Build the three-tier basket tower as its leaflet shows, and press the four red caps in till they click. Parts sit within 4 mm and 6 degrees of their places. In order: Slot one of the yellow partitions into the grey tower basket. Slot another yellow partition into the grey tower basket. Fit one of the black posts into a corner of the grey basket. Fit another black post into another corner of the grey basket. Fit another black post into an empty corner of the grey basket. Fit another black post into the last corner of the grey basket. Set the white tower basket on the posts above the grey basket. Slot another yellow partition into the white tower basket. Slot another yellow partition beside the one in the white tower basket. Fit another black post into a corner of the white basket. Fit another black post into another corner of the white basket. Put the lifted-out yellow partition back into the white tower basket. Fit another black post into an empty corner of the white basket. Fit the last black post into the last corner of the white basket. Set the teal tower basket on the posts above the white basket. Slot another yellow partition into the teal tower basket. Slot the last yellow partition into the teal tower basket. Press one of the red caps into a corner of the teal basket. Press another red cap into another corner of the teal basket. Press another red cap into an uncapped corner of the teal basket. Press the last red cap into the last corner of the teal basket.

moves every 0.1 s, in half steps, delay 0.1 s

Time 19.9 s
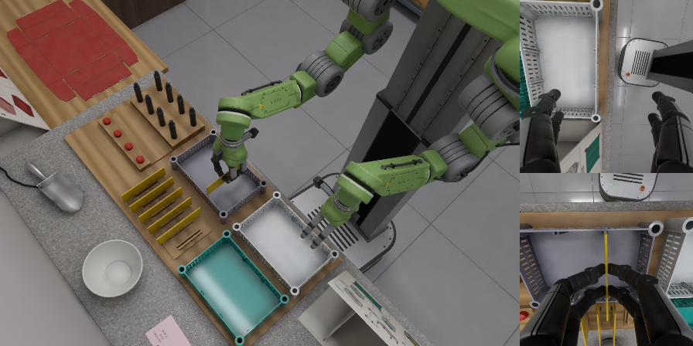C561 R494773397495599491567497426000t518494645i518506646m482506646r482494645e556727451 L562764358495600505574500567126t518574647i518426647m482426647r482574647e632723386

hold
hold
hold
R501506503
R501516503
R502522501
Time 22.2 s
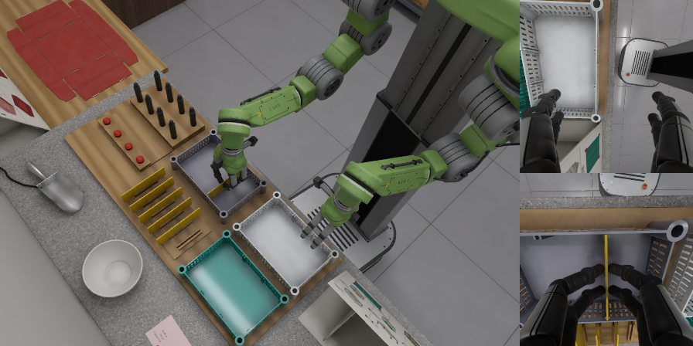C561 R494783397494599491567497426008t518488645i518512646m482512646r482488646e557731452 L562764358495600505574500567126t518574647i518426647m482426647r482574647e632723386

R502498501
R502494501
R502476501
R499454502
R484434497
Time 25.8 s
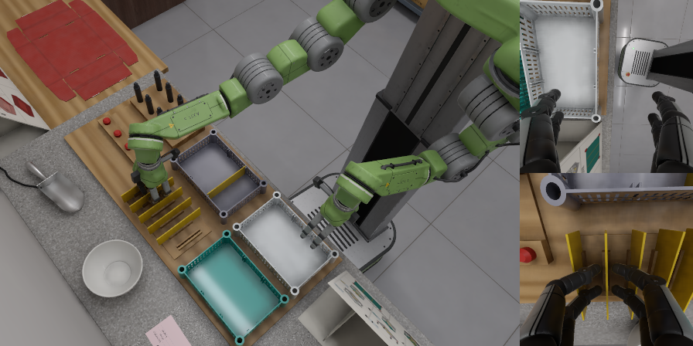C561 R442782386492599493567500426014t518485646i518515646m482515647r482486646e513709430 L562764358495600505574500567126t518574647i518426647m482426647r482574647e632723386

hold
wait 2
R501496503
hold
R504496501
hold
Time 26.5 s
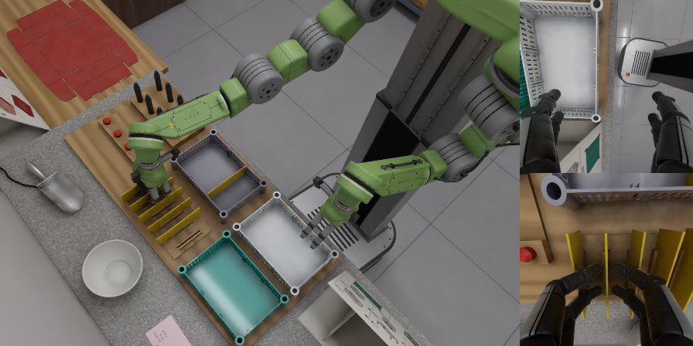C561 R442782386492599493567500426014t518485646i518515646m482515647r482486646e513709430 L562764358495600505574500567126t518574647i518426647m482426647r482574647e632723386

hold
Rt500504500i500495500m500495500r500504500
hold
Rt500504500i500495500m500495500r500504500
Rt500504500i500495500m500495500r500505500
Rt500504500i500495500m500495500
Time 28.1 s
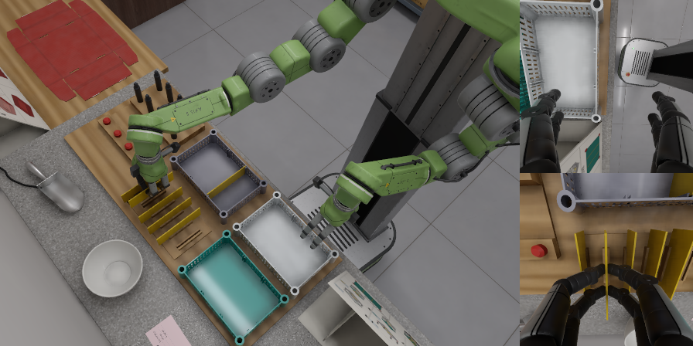C561 R445769388491599492567500426000t518494645i518506646m482506646r482494645e516709432 L561764358496600505574500567126t518574647i518426647m482426647r482574647e632723386

R565456540
R579480549
R582498552
R581506554
R581508554
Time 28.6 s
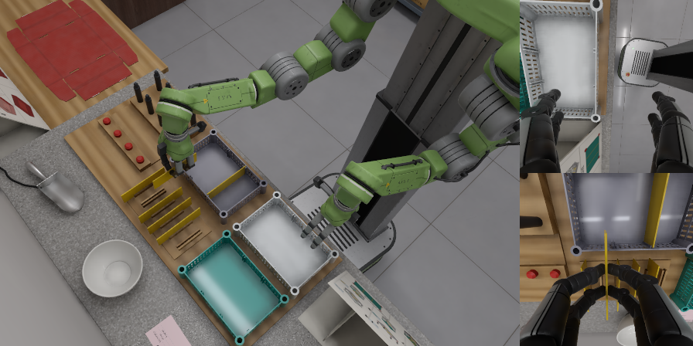C561 R465766401491599492567500426000t518494645i518506646m482506646r482494645e534720443 L562764358495600505574500567126t518574647i518426647m482426647r482574647e632723386

R580508551
R577510548
R563514539
R542522526
R523520514
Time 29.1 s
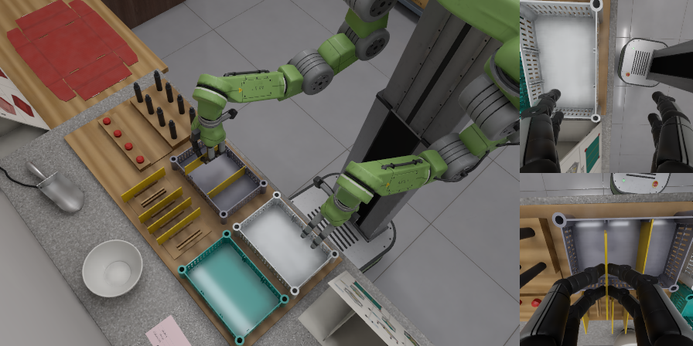C561 R481769411491599492567500426000t518494645i518506646m482506646r482494645e551726453 L562764358495600505574500567126t518574647i518426647m482426647r482574647e632723386

hold
R502502501
hold
hold
R503498503497500497500
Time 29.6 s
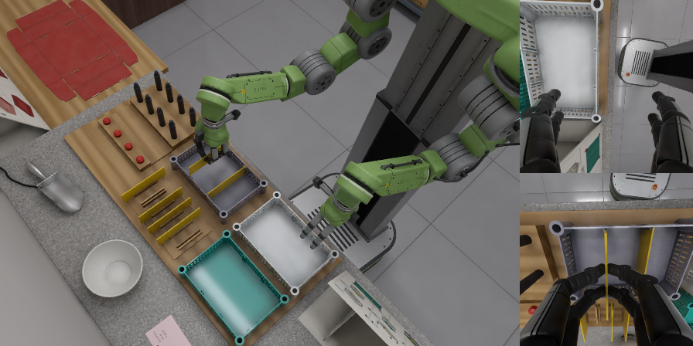C561 R481770411492599492567499426000t518494645i518506646m482506646r482494645e551727453 L561764358495600505574500567126t518574647i518426647m482426647r482574647e632723386

R503500503496498494500
Re503474505
R502502501
R504504501
R502506501
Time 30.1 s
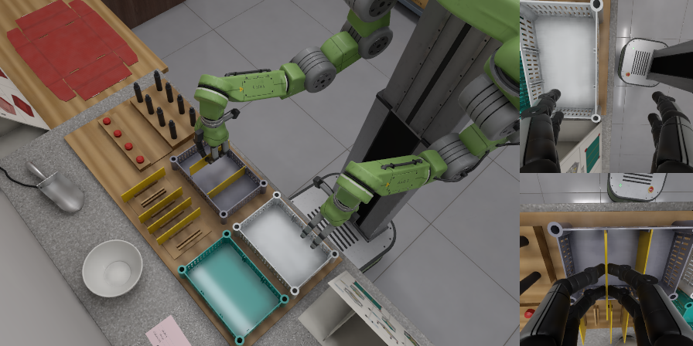C561 R482771411495599491568497426000t518494645i518506646m482506646r482494645e551725454 L561764358495600505574500567126t518574647i518426647m482426647r482574647e632723386

R502508501
R502510501
hold
hold
hold
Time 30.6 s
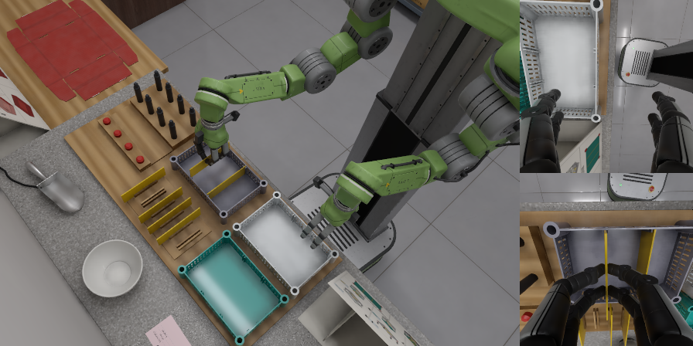C561 R482773411495599491568497426000t518494645i518506646m482506646r482494645e551726454 L562764358495600505574500567126t518574647i518426647m482426647r482574647e632723386

R502508501
R502516501
R502522501
R501526503e505500504 Le498502499
R503526503
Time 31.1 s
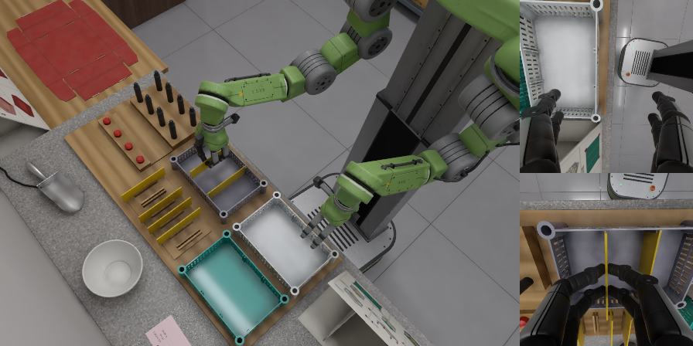C561 R482779411495599491568497426000t518494645i518506646m482506646r482494645e552727454 L562764358496600505574500567126t518574647i518426647m482426647r482574647e632724386

R504524501
R502520501
R502514501
hold
hold
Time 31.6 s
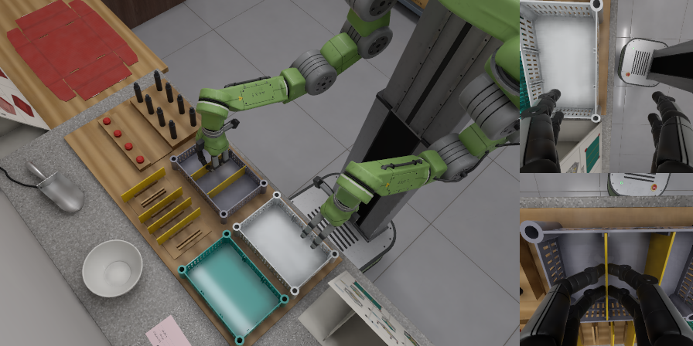C561 R482783411495599491568497426000t518494645i518506646m482506646r482494645e552729454 L562764358495600505574500567126t518574647i518426647m482426647r482574647e632724386

hold
Rt500514493i500478488m500478488r500521489
R502496501t500500501i500499500m500499500r500501500
Rt500499500i500501500m500501500r500499500
Rt500499499i500501499m500501499r500499499
Rt500499499i500501499m500501499r500499499
Rt500498499i500502499m500502499r500498499
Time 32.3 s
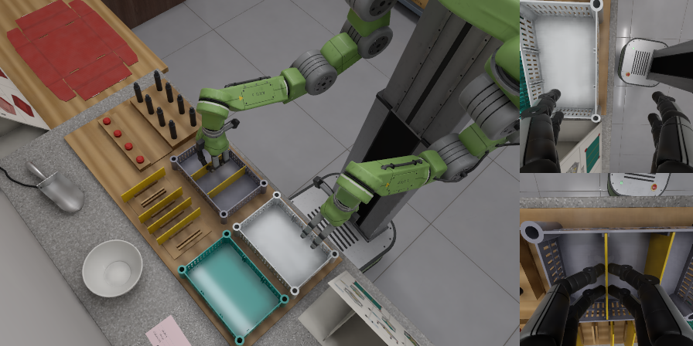C561 R482782411495599491568497426001t518492646i518509646m482509646r482491646e552729454 L562764358495600505574500567126t518574647i518426647m482426647r482574647e632724386

Rt500494500i500506500m500506500r500495500
Rt500494501i500505501r500495501
Ri500504501r500495501
Rt500493501i500508501m500508501r500492501
R501494503t500493501i500508501m500508501r500492501
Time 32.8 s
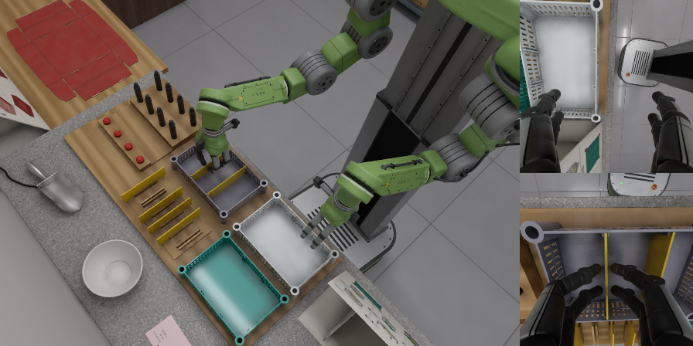C561 R482782411495599491568497426013t518485646i518514646m482515646r482486646e552729454 L562764358495600505574500567126t518574647i518426647m482426647r482574647e632724386

R501474503499502502500i500506500
R501450503
R494428517496506507500t500499500
R484420537492510512500i500501500
R470432560492512512500
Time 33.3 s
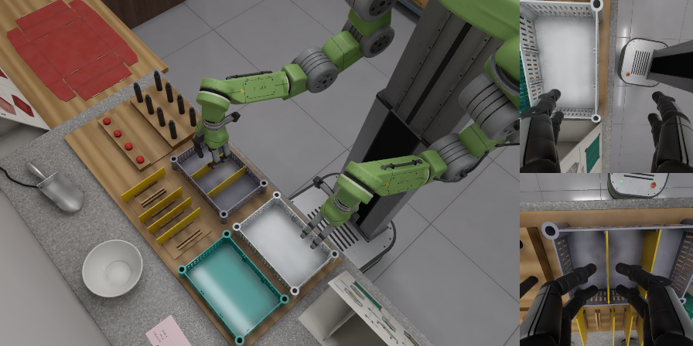C561 R480770414490599488565498424027t518479647i518521647m482522647r482479647e554726456 L561764358495600505574500567126t518574647i518426647m482426647r482574647e632724386

R460448578494512513500
R454460584494512513500
R453464586494510513500
R455470586494510513500
R460478579493512515500
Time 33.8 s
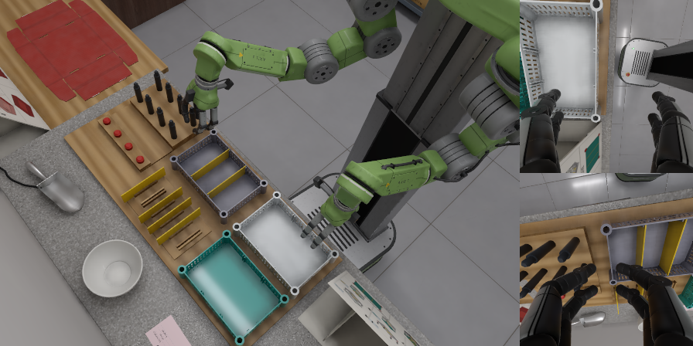C561 R468758435477596483557499418027t518478647i518522647m482522647r482479647e553725462 L561764358495600505574500567126t518574647i518426647m482426647r482574647e631724386

R473500558494512513500
R486520531495508509500
R496518511498504506500
R501506503
hold
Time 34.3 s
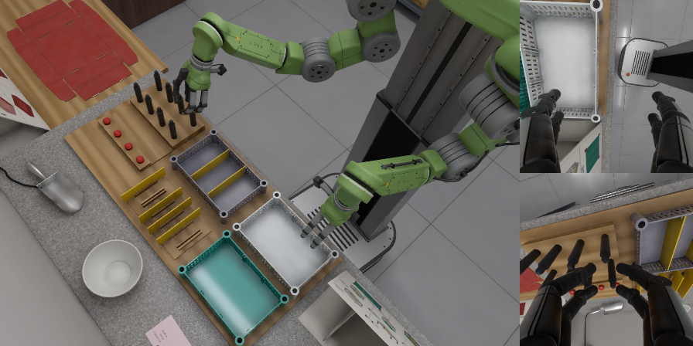C561 R462759446468593481551500414027t518478647i518522647m482522647r482479647e554728464 L561764358495600505574500567126t518574647i518426647m482426647r482574647e631724386

hold
R502514501
R502528501
R502532501
R502532501
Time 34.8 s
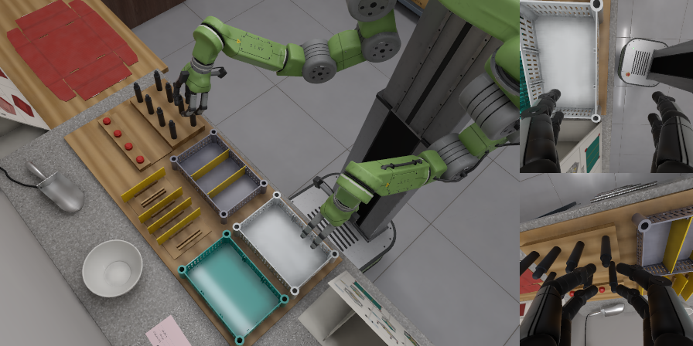C561 R462764446468593481551500414027t518478647i518522647m482522647r482479647e555730465 L562764358495600505574500567126t518574647i518426647m482426647r482574647e631724386

R502530501
R504524501
R504512501
hold
R502498501
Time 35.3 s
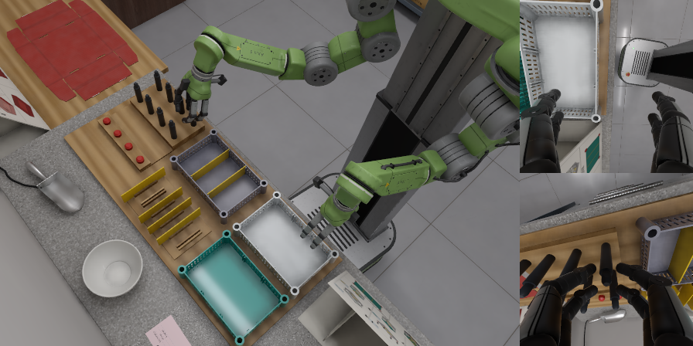C561 R462770446468593481551500414027t518478647i518522647m482522647r482479647e557732465 L561764358495600505574500567126t518574647i518426647m482426647r482574647e631724386

hold
Rt500503500i500497500m500497500r500503500
Rt500506500i500495500m500495500r500505500
Ri500495500m500495500r500506500
Rt500505500i500495500m500494500r500505500
Rt500504498i500495498m500495498r500505498
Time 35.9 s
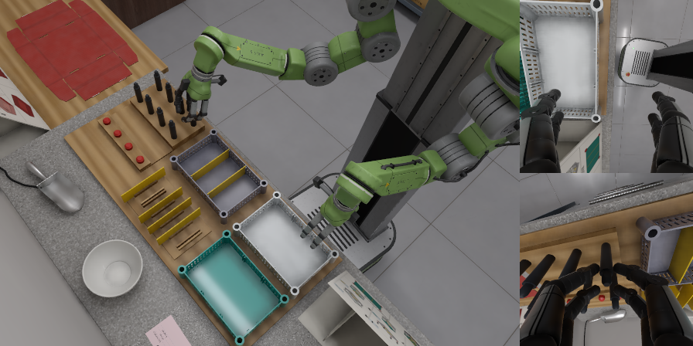C561 R462770446468593481551500414017t518484647i518517647m482517647r482484647e556732465 L561764358495600505574500567126t518574647i518426647m482426647r482574647e631724386

Rt500511496i500485494m500485494r500514494
R502494501t500516493i500477490m500479490r500522490
R502474501t500515494i500479491m500483492r500517492
R503452499i500480492m500490496r500510496
R509430486t500512495i500483493m500493497r500507497
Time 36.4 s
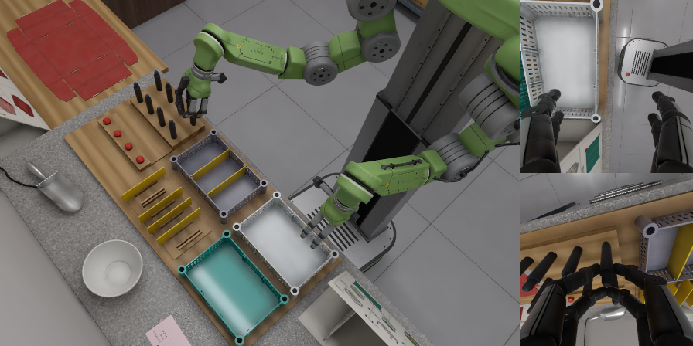C561 R462763445468593481551500414013t518486646i518515646m482506643r482495643e555730465 L561764358495600505574500567126t518574647i518426647m482426647r482574647e631724386

R514422469t500510496i500485494m500495498r500505498
R523440442t500509497i500487496m500497499r500503499
R530466419t500508497i500489496m500498499r500502499
R534488408500502500500t500507498i500490497m500499500r500501500
R535498404t500506498i500491497m500500501r500500501
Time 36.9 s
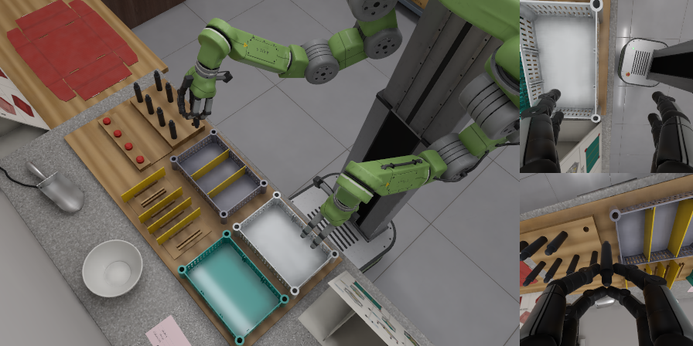C561 R468752429467593481550500413014t518486647i518516646m482507643r482494643e555727461 L562764358496600505574500567126t518574647i518426647m482426647r482574647e631724386

R535502404t500505498i500492498m500501501r500499501
R535502406t500504498i500494498m500502501r500498501
R534502408t500503499i500495499m500503501r500497501
R535502406i500496499m500504501r500496501
R537502407t500502499i500497499m500504501r500496501
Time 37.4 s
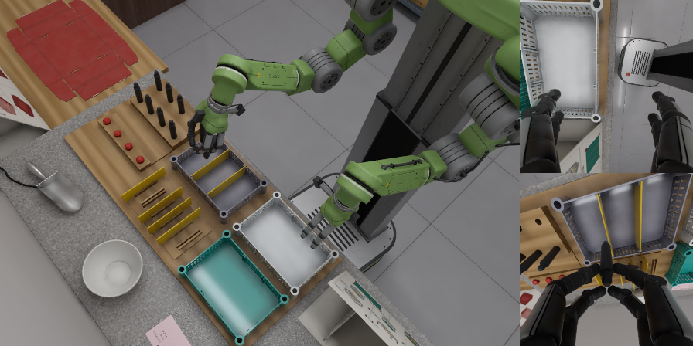C561 R478753400467593482550501413015t518485647i518516647m482511645r482490645e555728453 L562764358495600505574500567126t518574647i518426647m482426647r482574647e632724386

R537502407498500499500
R534502408t500503499m500501500r500499500
R534502408t500505498i500492497m500497499r500503499
R533504412t500508497i500489496m500493497r500507497
R530506419i500489496r500507497
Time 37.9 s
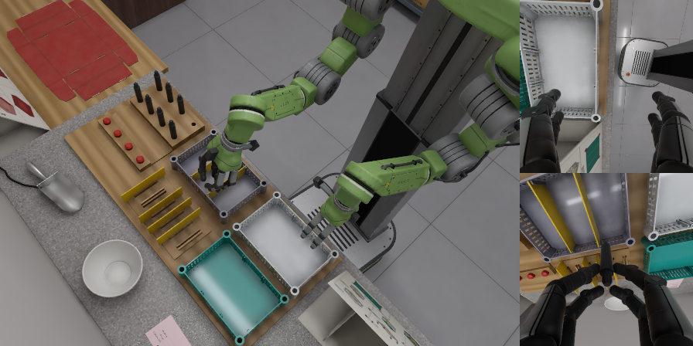C561 R487754374467593482549500413014t518486646i518516646m482508644r482492644e553726442 L562764358495600505574500567126t518574647i518426647m482426647r482574647e632724386

R523512442i500489496m500495498
R515518467m500498500r500502500
R506512487t500507498i500490497m500499500r500501500
R503504499
Rt500505498i500492497m500501500r500499500
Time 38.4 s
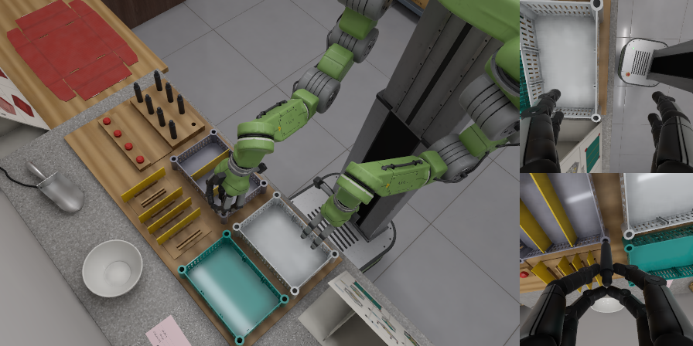C561 R489757367467593481550500413014t518486647i518516647m482507644r482493644e553727437 L562764358495600505574500567126t518574647i518426647m482426647r482574647e632724386

Rt500504499i500493498m500502501r500498501
Rt500503499i500495498m500503501r500497501
Rt500503499m500503501r500497501
R501500503t500502499i500497499m500504501r500496501
R499502504497500501500
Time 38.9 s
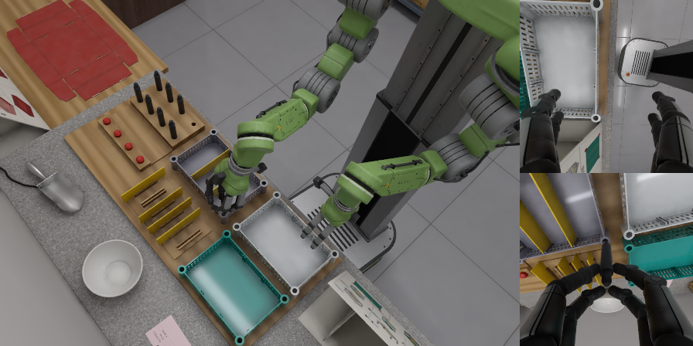C561 R489757367467593481550500413015t518485647i518516647m482511645r482489645e553727437 L562764358495600505574500567126t518574647i518426647m482426647r482574647e632724386

R499506504t500503499i500496499m500501501r500499501
R501510503t500506498i500492498m500497499r500503499
R501512503t500508498i500490497m500494498r500506498
R502514501t500507498
R502516501t500505498i500492497m500499500r500501500
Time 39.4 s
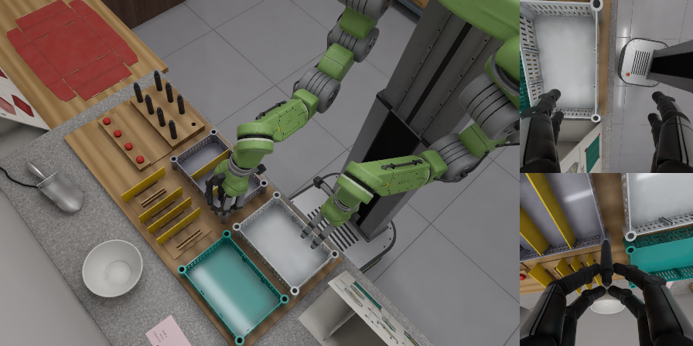C561 R489761368467592480550499413014t518486647i518516647m482508644r482493644e553729438 L562764358495600505574500567126t518574647i518426647m482426647r482574647e632724386

R501514503t500504498i500494498m500502501r500498501
R501512503t500503498i500495498m500504501r500496501
R501510503t500503499i500496499m500504501r500496501
R502506501t500502499i500497499
Rt500504499i500494498m500499500r500501500
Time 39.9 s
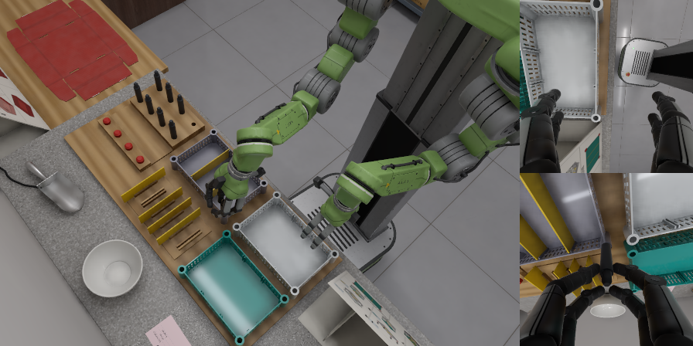C561 R489764368467592480550499413015t518485647i518516647m482512645r482489645e554730439 L562764358495600505574500567126t518574647i518426647m482426647r482574647e632724386

Rt500506498i500492497m500497499r500503499
Rt500507498i500491497m500495499r500505499
Rt500506498m500497499r500503499
R501500503t500503499i500496499m500499500r500501500
Rt500499500i500500501m500502501r500498501
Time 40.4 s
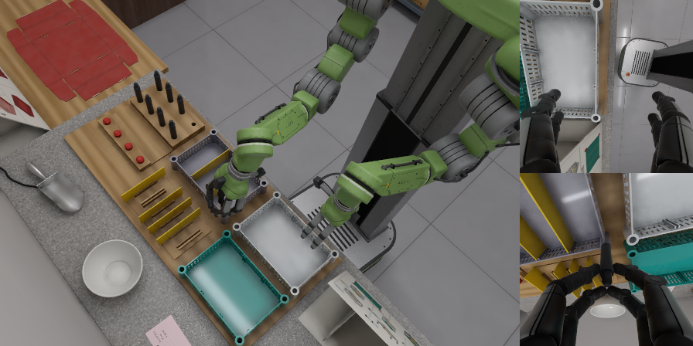C561 R489764368467592480550499413014t518485647i518516647m482508644r482493644e554730439 L562764358495600505574500567126t518574647i518426647m482426647r482574647e632724386

R501498503i500501500m500504501r500496501
Rt500498500i500502500
Rt500498500i500502499m500504500r500496500
Rt500497500i500503500m500504500r500496500
Rt500495500i500505500m500508501r500491501
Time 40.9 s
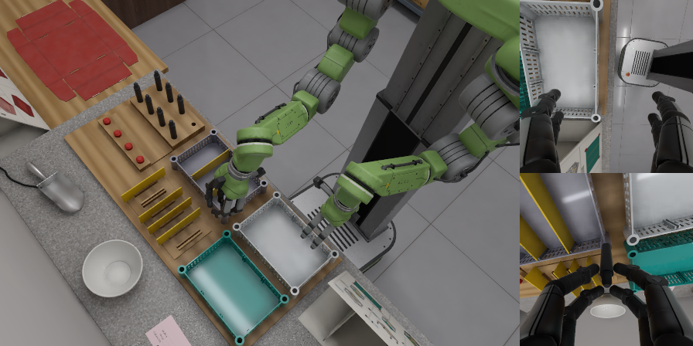C561 R489764368467592480550499413021t518482647i518519647m482513645r482488645e554730439 L562764358495600505574500567126t518574647i518426647m482426647r482574647e632724386

Ri500503500m500508501r500492501
Rr500493501
Rm500504501
R502496501
R502482501
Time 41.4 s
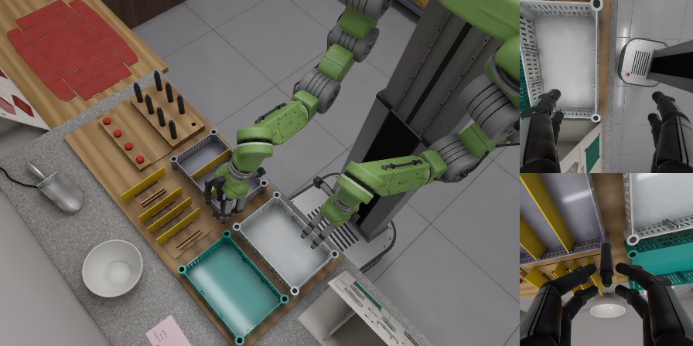C561 R489764368467592480550499413027t518478647i518522647m482521647r482479646e554730439 L562764358495600505574500567126t518574647i518426647m482426647r482574647e632724386

R501458503
R501434504
R498414508r500499500
R486420525
R469440551
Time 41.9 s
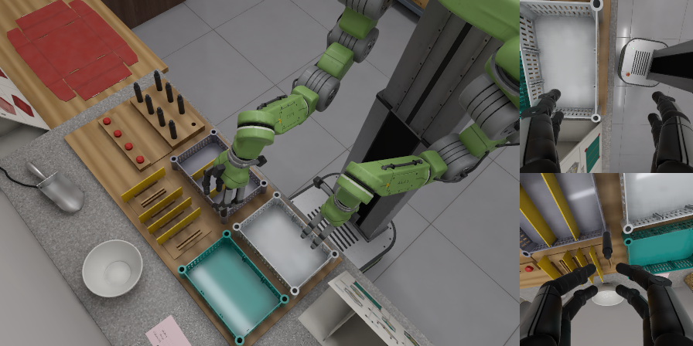C561 R487745371467592480550499413028t518478647i518522647m482522647r482478646e551723437 L562764358495600505574500567126t518574647i518426647m482426647r482574647e632724386

R455470574
R450500583
R449516586
R449520586
R450520585503502499500
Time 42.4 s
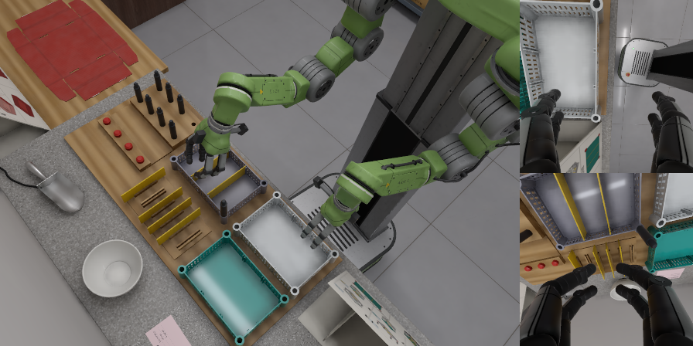C561 R474746392467592480550499413028t518478647i518522647m482522647r482478646e548724446 L562764358495600505574500567126t518574647i518426647m482426647r482574647e632724386

R450518583e488504530
R449520585e490504530
R451520585e489504528
R451520585e487504527
R449520586
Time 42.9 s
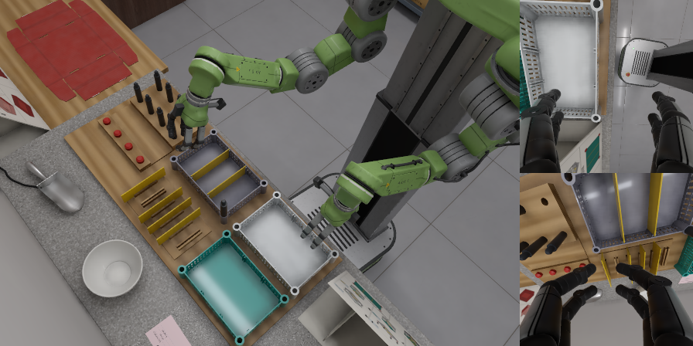C561 R460751414468593481550499413028t518478647i518522647m482522647r482478646e545725454 L562764358495600505574500567126t518574647i518426647m482426647r482574647e632724386

R450520583
R454520578
R465522562
R479524539
R492518518
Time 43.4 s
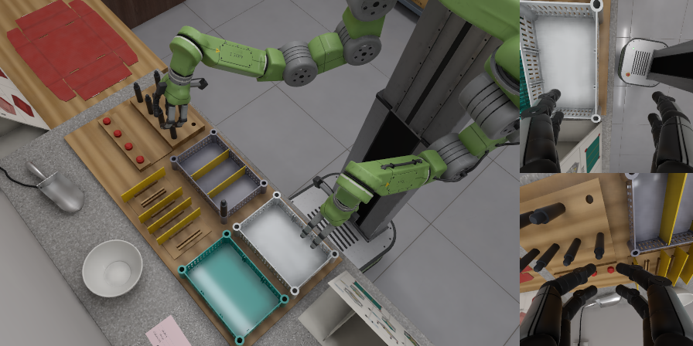C561 R449758433468593481549499413028t518478647i518522647m482522647r482478646e540726459 L561764358495600505574500567126t518574647i518426647m482426647r482574647e632724386

hold
R503498499
hold
hold
R502498501
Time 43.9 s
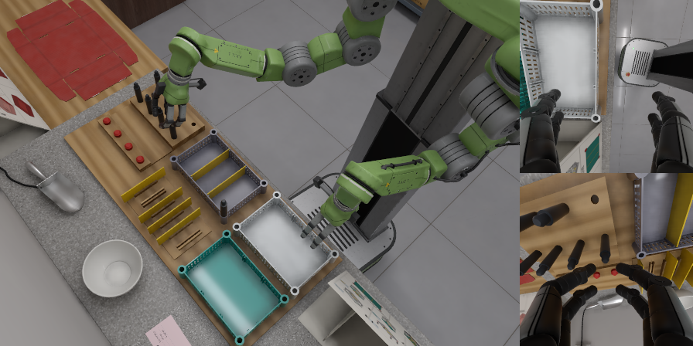C561 R448759433468593481549499413028t518478647i518522647m482522647r482478646e540727459 L562764358495600505574500567126t518574647i518426647m482426647r482574647e632724386

R502502501
R502514501
R502526501
R502532501
R502532501
R502530501
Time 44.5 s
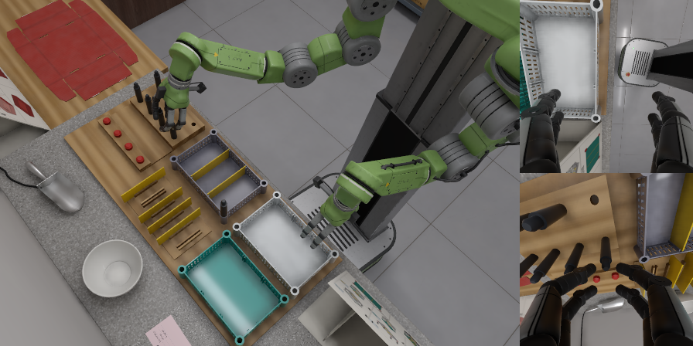C561 R448765433468593481549499413028t518478647i518522647m482522647r482478646e541729460 L561764358495600505574500567126t518574647i518426647m482426647r482574647e632724386

R502524501
R504512501
hold
R502498501
hold
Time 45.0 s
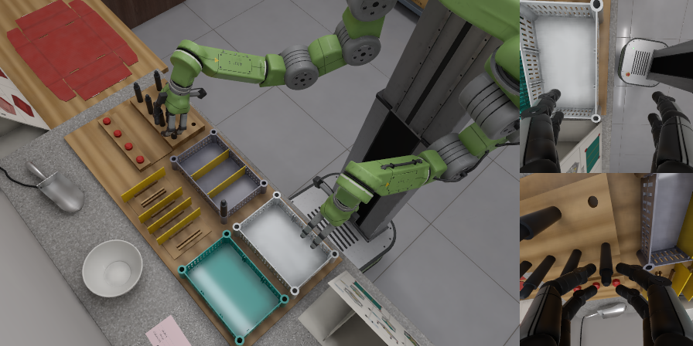C561 R448770433468593481549499413028t518478647i518522647m482522647r482478646e542731460 L562764358495600505574500567126t518574647i518426647m482426647r482574647e632724386

Rt500504500i500496500m500496500r500503500
Rt500506500i500495500m500495500r500504500
Rt500506500i500495500m500494500r500504500
Rt500504500i500495500m500495500r500504500
Rr500504500
Rt500505498i500493498m500494498r500505498
